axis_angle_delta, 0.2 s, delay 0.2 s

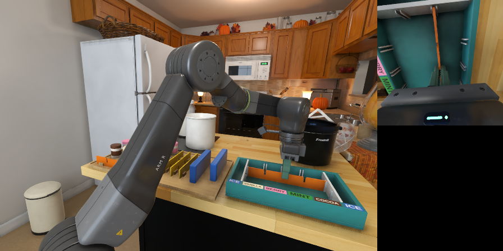R 665 -55 44, 0 0 -100, 86 52 0, 3. Base. Camera 66 -331 337, 56 80 -22, 82 -57 2

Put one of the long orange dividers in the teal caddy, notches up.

position: 0.0 0.0 -0.1; rotation: 0.84 -0.41 0.36 0.1; gripper: 2.2
base: 0.0 0.0 0.0
